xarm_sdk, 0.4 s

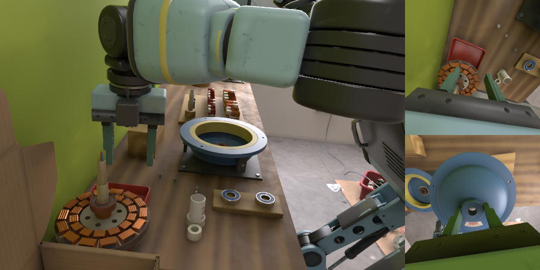R 440 -306 273, 0 0 -100, 16 -99 -1, 49. L 610 230 121, 1 -1 -100, -99 -14 -1, 56. Base. Camera 484 689 387, 1 -91 -42, -99 -6 9
right.set_servo_cartesian([440.1, -305.8, 273.1, -179.7, 0.1, 9.4])
right.set_gripper_position(377)
left.set_servo_cartesian([610.2, 229.6, 120.7, -179.4, -0.4, -82.0])
left.set_gripper_position(435)
base.move(0.0, 0.0, 0.0)

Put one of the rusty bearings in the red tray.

right.set_servo_cartesian([439.8, -305.5, 274.4, -179.8, 0.1, 9.3])
right.set_gripper_position(300)
left.set_servo_cartesian([555.2, 143.2, 120.5, -179.6, -0.5, -82.0])
